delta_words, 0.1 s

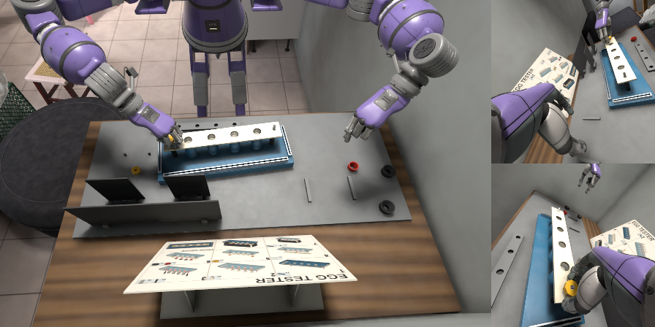R -219 657 453, -1 100 0, 93 1 -37, 34, tips 15 22 125, 24 71 125, 7 71 126, -10 40 66. L 294 564 417, 0 100 0, 82 0 58, 35, tips 15 -13 125, 15 -81 125, 6 -43 74, -10 -40 66. Base. Camera 797, 1 87 49, 100 -1 0

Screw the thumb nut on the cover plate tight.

R ccw 24 open 1t500500500r500500499 L up 1 tipaway 0 open 1t500500500i500500500m500500500r500500500 B500500500
